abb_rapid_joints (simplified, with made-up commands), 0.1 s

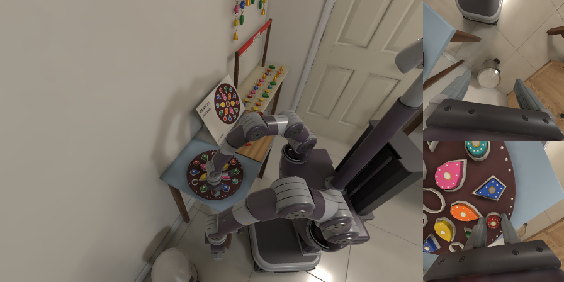R joints -14 38 28 85 0 29 -14, 472 -89 36, 1 0 -100, -47 88 0, 34. L joints 1 30 12 100 0 38 -1, 466 195 134, 0 0 -100, 0 100 0, 94. Torso joints 655. Base. Camera 455 405 1030, 2 -65 -76, -100 2 -5
T_ROB_R: MoveAbsJ [-13.6,37.7,27.6,85.0,-0.2,29.1,-14.4], v10, fine, tool0;
T_ROB_R: g_MoveTo 33.7;
T_ROB_L: MoveAbsJ [0.9,30.2,11.5,100.4,-0.1,37.9,-0.8], v10, fine, tool0;
T_ROB_L: g_MoveTo 94.0;
Set_torso [654.7];
Set_base [0.0,0.0,0.0];

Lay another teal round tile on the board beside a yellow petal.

T_ROB_R: MoveAbsJ [-13.5,35.5,27.1,86.2,-0.2,30.5,-14.6], v100, fine, tool0;
Set_base [0.1,0.0,0.0];
